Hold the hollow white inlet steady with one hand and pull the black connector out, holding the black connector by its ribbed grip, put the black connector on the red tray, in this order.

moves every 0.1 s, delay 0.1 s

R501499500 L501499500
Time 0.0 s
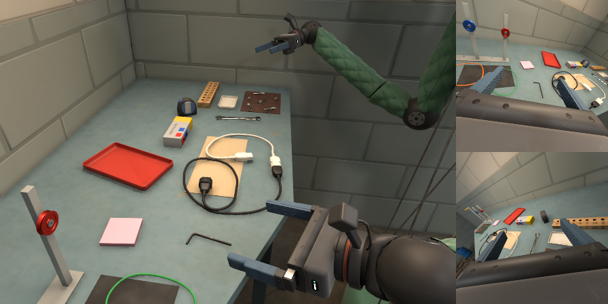C533 R535580550411523461466523591110e671617495 L509588333418523552553495585110e666616345

R501501500 L501501500
R501508500e497509501 L501508500e497509500
R501517500e497518501 L501517500e497518500
R501524500e498523500 L501524500e498523500
R501524500e499521500 L501524500e498521501
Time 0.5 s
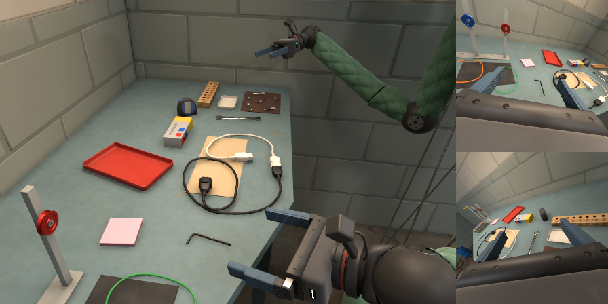C533 R535586550411523461466523591110e671620495 L509594333418523552553495585110e667619345

R501524500e499521500 L501524501e499521501
R501520500e498521501 L501520500e498521500
R501516500e496521501 L501517500e497521499
R501511500e495520502 L501511500e495520499
hold
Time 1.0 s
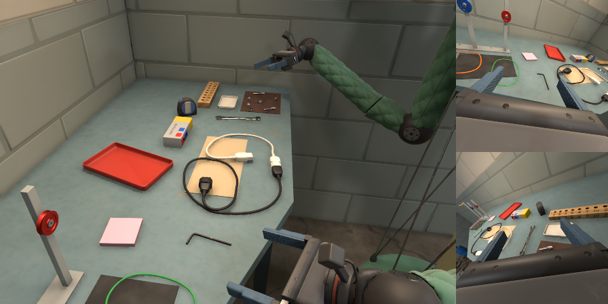C533 R535597550411523461466523591110e672631495 L509605333418523552553495585110e667630345

L501499500
hold
hold
hold
R501499497501499500500 L502499504499504499500
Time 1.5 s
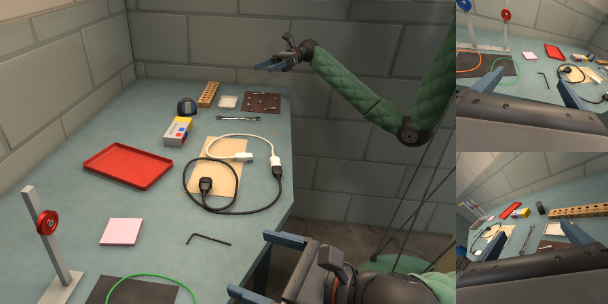C533 R535597550411523461466523591110e671634495 L509606333418523552553495585110e666633345

R501500492502497499500 L504500509498509497500
R501500484504495499500 L507500517497517494500
R502501477506493498500 L510501524495524492500
R502501470507491497500 L513501530492530490500
R502501466508490497500 L515501533490535490500
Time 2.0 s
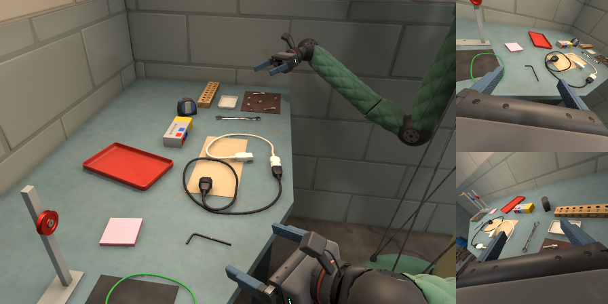C533 R535598542415528455459518589110e673634497 L512607341437534570573494568110e663630333

R502501465509489497500 L516501534488538491500
R502501466509489496500 L517500532487538492500e454475457
R503501466508489496500 L518499532485538494500e450474464
R503501466508489497500 L517499531484538496500e448474471
R503501467508489497500 L516498530484538499500e448474478
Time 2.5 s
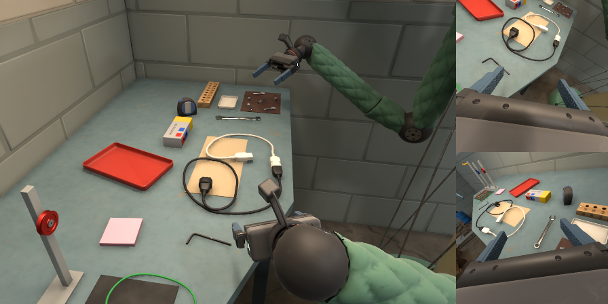C533 R535599525425540446445508583110e675634501 L519608356490555583598492517110e644619309

R503500468509489497500 L515497528485538501500e448467474
R503500468509489497500 L514497527485538503500e448453460
R503500468508489497500 L512498525486537505500e446442453
R503501468508489496500 L512498523487536507500e445441462
R503502469508489496500 L511499522488535509500e451458487
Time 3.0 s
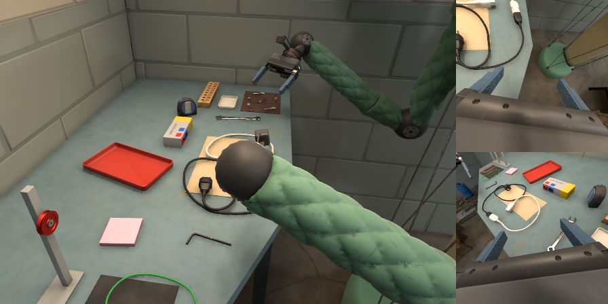C533 R535600506441554440429499570110e673633507 L527608372539577551585491449110e618599291

R503501469508489497500 L509498525490536511500e453464498
R503501470508490497500 L508498526491536511500e457472507
R503501469508490497500 L506497525493536513500e458468505
R502501468508489497500 L506498526494537514500e463473508
R503502469508489497500 L504498525496536515500e465470506
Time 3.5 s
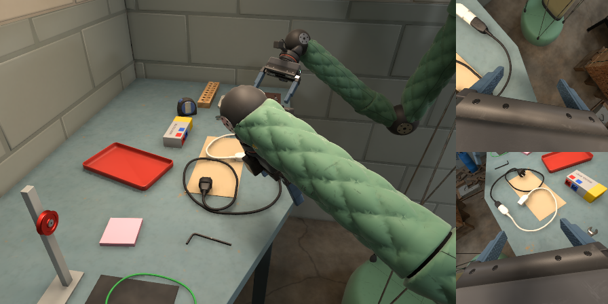C533 R536602489456566439417495555110e668632512 L531608384540591509539492408110e596580288

R503502469508490496500 L504499527498536514500e470475508
R503503469508490496460 L503498528501536514460e472472506
R502503469508489497460 L504499530503537515460e476475506
R503504469508489497460e474493512 L503499531505537515460e482483506
R503505469509489497467e472489524 L504501532507538514467
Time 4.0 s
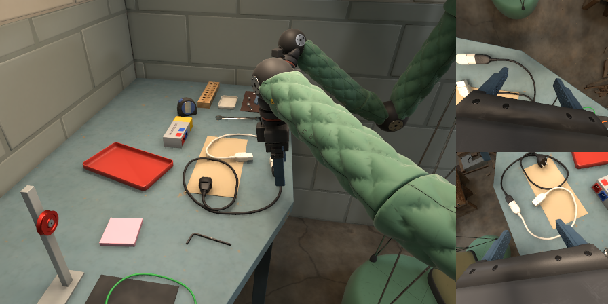C533 R536604472472577443407494537082e658630515 L533609398513599491475494403083e581565290

R503507469509489497500e471488521 L504502534509538513500
R502507470508489497500e468485522 L505502535510539512500
R503509470508489496500e467485521 L505504535512538510500e502506504
R502512471508489496500e465481524 L506506534513538508500e506512503
R502515473508489497500e467483518 L507510532514537506500
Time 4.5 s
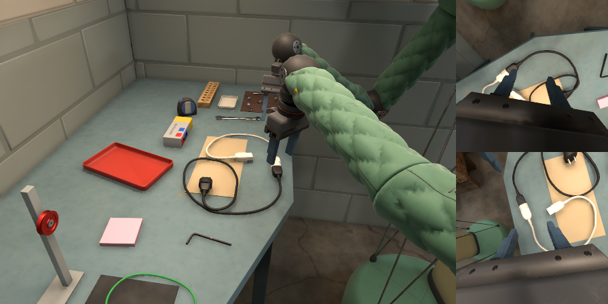C533 R537609456488587453402496517060e645624527 L535611415491599508420497441060e579564292

R503516478508490497500e473488507 L506512529514536505500
R503516483506492497500e481494497 L505513523512531503500
R502515489505493498500e484493501 L505513516510524501500
R502512494504495499500e485490509 L504510510508517500500
R501507498502497499500e487489513 L502507505505511500500
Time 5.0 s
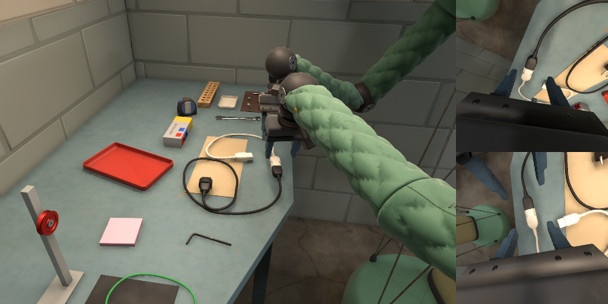C533 R537617447498592462400499503060e634618532 L537617427496595531401499489060e582567292

R501504500e490492510 L501503503503506500500
R501501500500499500500e494496504
R501499501
L501498500500500500500
hold
L501499500
